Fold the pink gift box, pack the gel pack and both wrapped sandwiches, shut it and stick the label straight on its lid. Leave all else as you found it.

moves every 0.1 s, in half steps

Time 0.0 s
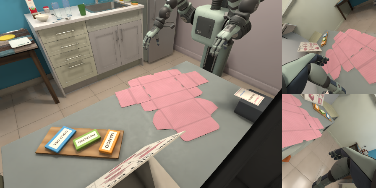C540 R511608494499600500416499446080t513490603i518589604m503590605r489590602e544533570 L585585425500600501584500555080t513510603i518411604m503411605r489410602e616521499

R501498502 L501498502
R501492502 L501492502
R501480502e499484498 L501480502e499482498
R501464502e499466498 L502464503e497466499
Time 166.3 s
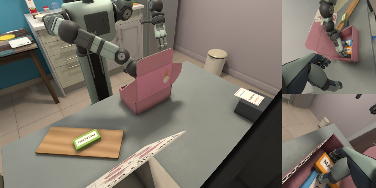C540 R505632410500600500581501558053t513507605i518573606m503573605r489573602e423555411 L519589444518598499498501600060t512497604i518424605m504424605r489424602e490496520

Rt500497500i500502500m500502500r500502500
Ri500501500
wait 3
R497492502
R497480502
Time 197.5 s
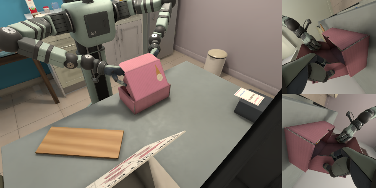C540 R477608392554540426582495557000t515536602i519546604m504546605r489550601e369556398 L515608421552541425581504558000t513463602i516452605m504450606r489450602e537551526

hold
L500498500i500499500m500499500r500498500
Lt500500499i500499500m500498500
Lt499501500r500498500
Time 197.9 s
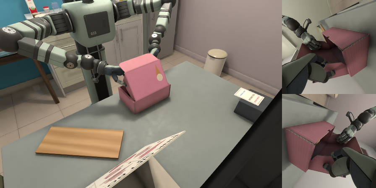C540 R477608392554540426582495557000t515536601i519546604m503547605r489550601e369556398 L515608421552541425581504558003t514465602i516450605m504449606r489449602e537551526

Lt499504500i500496500m500496500r500496500
Lt499504500i500497500r500497500
Ri498482490 Lr500499500
hold
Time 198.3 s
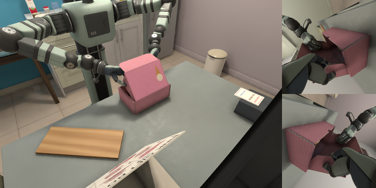C540 R477608392554540426582495557000t515537601i517546604m503547605r489550601e369556398 L515608421552541425581504558010t513469602i516447605m504446606r489446602e537551526

Lt500502501
Ri500483491m501498499 Lt500505501i501498500m500499499r500498500
L497498504t500507501i501497500m500498499r500497500
L495498507t500505501i501498500m500499500r500498500
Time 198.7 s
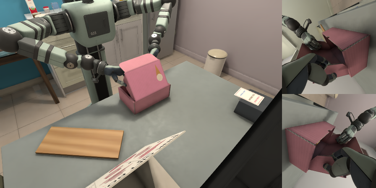C540 R477608392554540426582495557000t514537601i517546604m504547605r489550601e369556398 L515608421552541425581504558017t513474603i517445605m504444605r489444602e537551526

L488500520499500503500t500505501i501497500m499498500r500497500
L482500533498498505500t500504501
L473500542499498507500i500497500m500498500
L469500552502498508500t500502500
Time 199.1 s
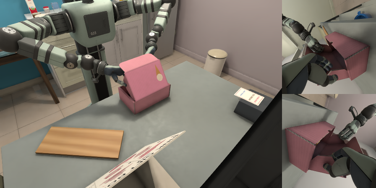C540 R477608392554540426582495557000t514537601i517546604m504547605r489550601e369556398 L510608429551543425581508559023t512478604i518442605m503443605r489442602e538552531

Rt502521488m500499500 L476498555501496511500t500503500i500497500m500497500r500498500
L490496556500494516500t500502500i500499500m500498500
L518492556501492527500t500505500i500496500m500496500r500496500
L542488554503490535500t500502500i500499500m500498500r500498500
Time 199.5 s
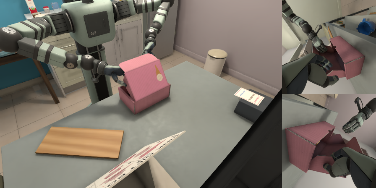C540 R477608392554540426582495557000t514537601i517546604m504547605r489550601e369556398 L511607441547552428575520563030t512482604i517439605m503439605r489439602e538554544

L553482546505488541500t500505500i500495500m500496500r500495500
L553474532504486544500t500502500i500499500m500499500r500499500
L545468514508480543500t500505500i500496500m500496500r500496500
L530464497514478541500t500501500i500499500m500499500r500499500
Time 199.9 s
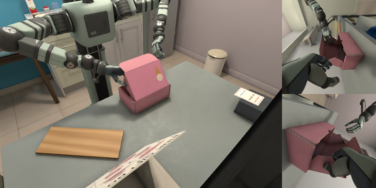C540 R477608392554540426582496557000t514537601i517546604m504547605r489550601e369556398 L521602447536569437557538573037t512485604i517436605m503436605r489436602e534555560

L512458473521474534500t500504500i500496500m500495500r500495500e503448461
L495456455530470529500t500501500i500499500m500499500r500499500
L486456443535468526500t500505500i500495500m500496500r500496500
L483456441536468523500t501501500i500499500m500499500r500499500
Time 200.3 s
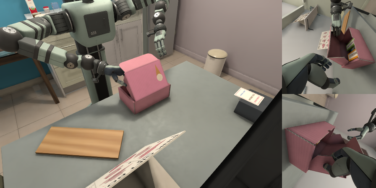C540 R477608392554540426582495557000t514537601i517546604m504547605r489550601e369556398 L520593437530588462532528591043t512488604i518433605m503433605r489433602e534538545

L479460443536466523500t501504500i500496500m500496500r500496500
L479466446534464524500t500501500i500499500m500499500r500499500
L475472447530460525500t500504500i500496500m500496500r500496500
L471480452527458524500t500501500i500499500m500499500r500499500
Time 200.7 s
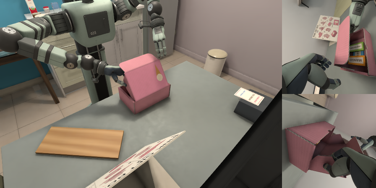C540 R477608392554540426582495557000t514537601i517546604m504547605r489550601e369556398 L515587426519598493501507600048t513491604i518430605m503430605r489430602e522519521

L466484455526456522500t500504500i500496500m500496500r500496500
L463488459523456521500t500501500i500499500m500499500r500499500
L461492460521456520500t500504500i500496500m500496500r500496500
L461494463521456520500t500501500i500499500m500499500r500499500
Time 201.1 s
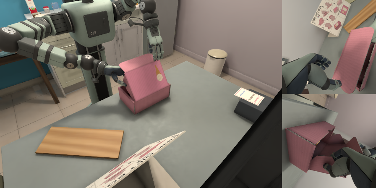C540 R477608392554540426582495557000t514537601i517546604m504547605r489550601e369556398 L506585417501599515468487594054t513494604i518427605m503427605r489427602e509515501

Rt503522487i500482490m499500500 L457496464522456519500t500504500i500497500m500496500r500496500
L456496467522460519500i500498500
L463498475516470516500m500498500
L476498486510480510500
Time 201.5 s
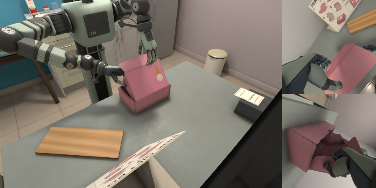C540 R477609392554540426582495557000t514537601i517547604m503548606r489550601e369556398 L497585410483595527448468579059t513497604i518425605m503424605r489424602e494518485

Rt503521488i500481490m500498500 L491498496506490506500
hold
hold
hold
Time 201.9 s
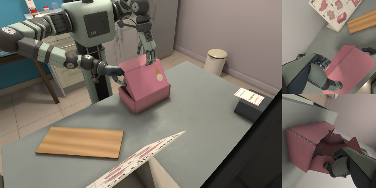C540 R477609392554540426582495557000t514537601i516547604m503548606r489550601e369556398 L496584410480594528446465577059t513497604i518425605m503424605r489424602e492520483

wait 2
L503500505
hold
L501500506
hold
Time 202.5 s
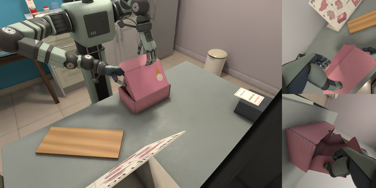C540 R477609392554540426582495557000t514537601i516547604m503548606r489550601e369556398 L496585410480594528446465577059t513497604i518425605m503424605r489424602e492520483

hold
hold
L500506504497500499500
L498512505
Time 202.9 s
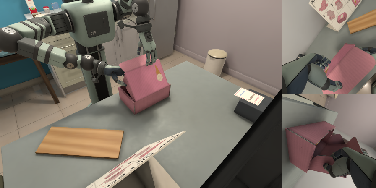C540 R477609392554540426582495557000t514537601i516547604m503548606r489550601e369556398 L496586410481594527446466577059t513497604i518425605m503424605r489424602e493519483

L496522509496500497500
Rt502519489i500482491 L495528512495500496500
Rt501516492i500485493m500499499r500500501 L495530512496500497500
Rt501511495i500489495 L494528510496500497500e521516500
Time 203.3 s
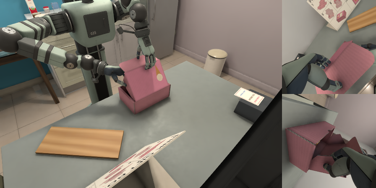C540 R477608392554540426582495557000t514537601i517547604m503548606r489550601e369556398 L495591411483595525445469578059t513497604i518425605m503424605r489424602e496520485

Rt500504499i500496499m500499500r500501500 L496520509e516514500
Rt500500499i500501500m500500501r500500499 L498514508
Rt500500499m500501501r500501499 L499508507500500500500
Rt500500499i500501500m500502500r500501500 L500508504
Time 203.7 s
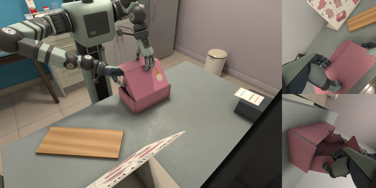C540 R477609392554540426582496557001t514535601i517548604m503548607r489551600e369556398 L495593412484596523445472579061t512498604i518425605m503424605r489424602e499522485

Rt499500500i500501500r500502500
Rt500499500i499503500m500503500r500503500 Lt500498500i500499500
Rt500499500r500502500
Ri500501500m500502500r500501500
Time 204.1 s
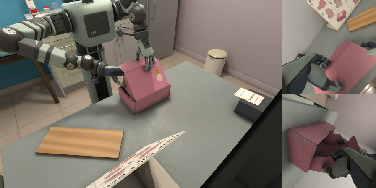C540 R477609392554540426582496557005t514533602i516551604m503551607r489553600e369556398 L495593412484596523445472578062t512499604i518424605m503424605r489424602e499522485

Rt499494501i500504500m500505499r500503501 Lt501497501m500502501
Rt498491502i501504501m500505499
Rt498489502 Lt501496501
Rt498491502i501503501
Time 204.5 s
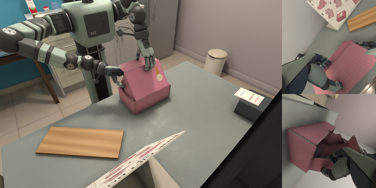C540 R477609392554539426582496557019t513524604i517555605m503556606r489556601e369556398 L495593412484596523445472578062t512499605i518424605m503424605r489424602e499522485

R498496508t499496501i501502500m500501500r500501501 Lt500498500i500501500m500501500r500501500
R491496517504500503500t500499501i501502500m500501500r500502501 Lt500494500i500504500r500505500
R479496532507502501500i500502500m500502500 Lt500492500i500505500m500502499r500506500
R469496543508502498500t501500500i500502500 Lm500502500
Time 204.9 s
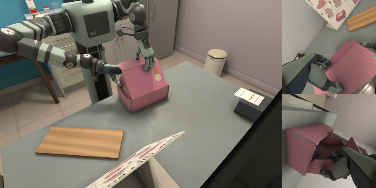C540 R474609396553541426583494556023t512521605i518557605m503557606r489558602e367556398 L495594412483596524445471578063t512502604i518427605m503425605r489428602e499522485

R463498548508502498500t500499500i500502500m500502500r500502500 Lt501488501i500503500m500502500r500503500
R459498549511502499500t500499500i500501500m500501500r500501500e463516507 Lr501501500
R451496532517504497500t500497500i500503500m500503500r500503500 Lt501492500m500502500
R443494514524508493500t500499500i500501500m500501500r500501500 Lt500497500i500500501
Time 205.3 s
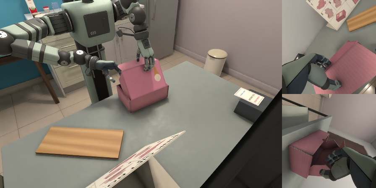C540 R464608404552547429584486553027t512519605i518559605m503560606r489560602e358559401 L495594412484596524445471579054t513494605i518429605m503426605r490429602e499522485

R440490488532510491500t500496500i500504500m500504500r500505500 Lt500499500i500499500m500501500
R441482469538512490500t500499500i500501500m500501500r500501500 Lt500501500
R450476464542512490500t500496500i500504500m500504500r500504500 Lt500502500
R462474464542512490500t500495500i500504500m500504500r500504500 Li500499500
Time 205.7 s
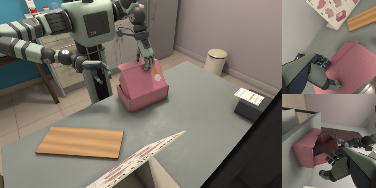C540 R451605397551563441586465537033t512517605i518562605m503563606r489563602e340560409 L495594412484596523445471578055t512495605i518428605m503426605r490429602e499522485

R474478471533510493500
R486484483522506494500
R493490492 Lt500501500m500500501
R499496498502502499500
